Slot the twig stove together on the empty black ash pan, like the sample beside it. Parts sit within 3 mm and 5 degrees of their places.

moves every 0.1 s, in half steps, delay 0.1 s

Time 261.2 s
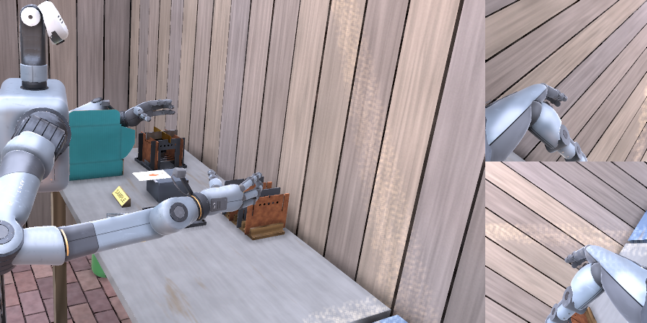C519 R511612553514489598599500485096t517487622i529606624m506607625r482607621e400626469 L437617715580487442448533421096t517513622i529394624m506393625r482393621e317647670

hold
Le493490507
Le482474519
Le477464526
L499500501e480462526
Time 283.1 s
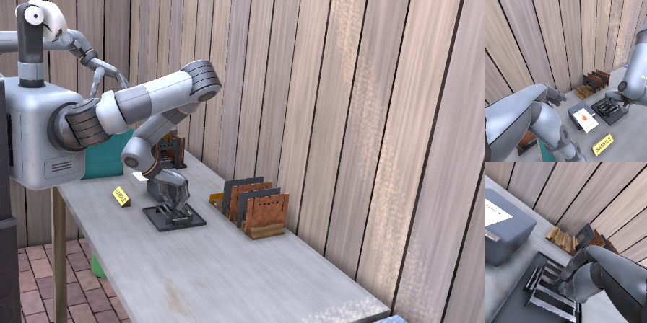C519 R465670633514599505592485536004t517538623i524557625m506560624r487553621e482561586 L399601688518589457406504467096t517513622i529394623m506393625r482393621e281572677

Ri500505499m500502500r499508500
hold
Rm500499500
hold
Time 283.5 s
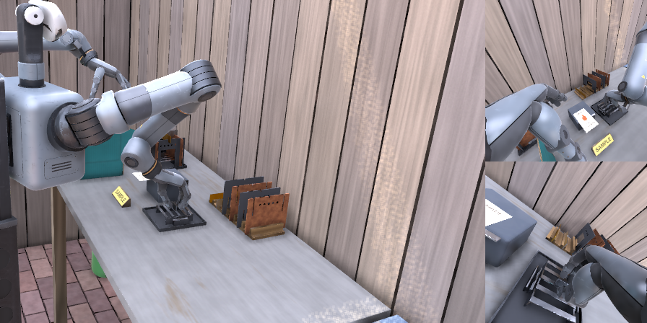C519 R465670633514599505592485536016t517531623i525563624m506564624r486562621e482561586 L399601688518589457406504467096t517513622i529394623m506393625r482393621e281572677

Ri500499500
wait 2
R500484500
R501466499
R514444495504508499500
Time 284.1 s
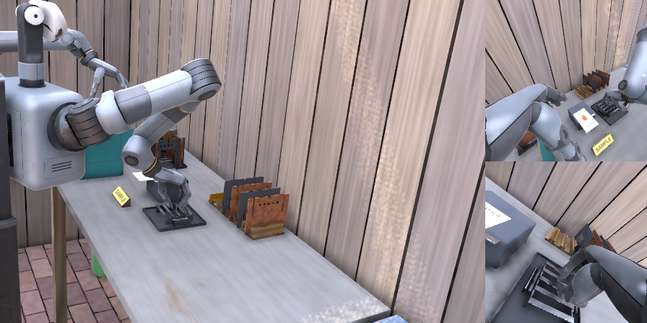C519 R465668634514599505592485536015t517531623i525562624m506563624r486563621e482561585 L399601688518589457406504467096t517513622i529394623m506393625r482393621e281572677

R530430492507516499500
R546434488511524498500
R560444486514530495500
R566454486514534495500
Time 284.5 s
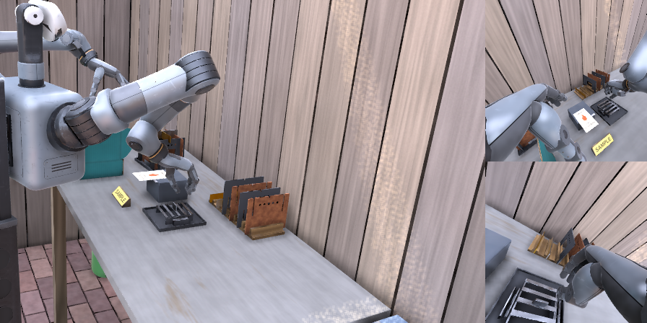C519 R472654632516598509596482522015t517531623i525562624m506563624r486563621e482554572 L399601688519588457406504467096t517513622i529394623m506393625r482393621e281572677

R566462486514534495500
R563470486514534495500
R563472486514534495500e497502467
R563474486514532495500e499506469
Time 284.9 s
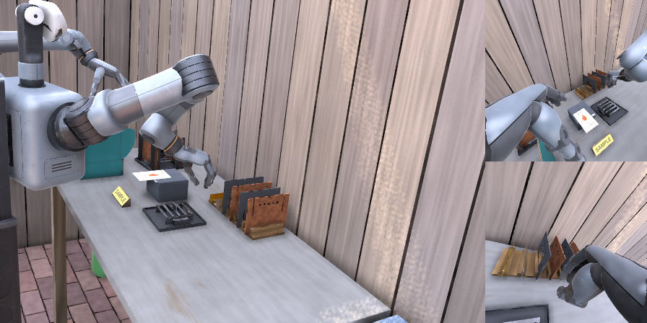C519 R487646629522596515597478494015t517531623i525562624m506563624r486563621e482554559 L399601688518588457406504467096t517513622i529394623m506393625r482393621e281572677

R564476488516532494500e506520468
R564480488516534494500e508522474
R564484485514534495500e504514483
R564486485514534495500e502506490
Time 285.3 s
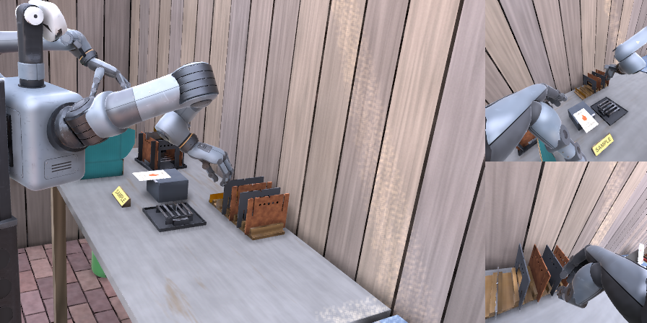C519 R501641626530593520592477467015t517531623i525562624m506563624r486563621e482557552 L399601688519589457406504467096t517513622i529394623m506393625r482393621e281572677

R563488486514532495500
R562490488514532495500
R563492486514532495500
R564496488514534495500
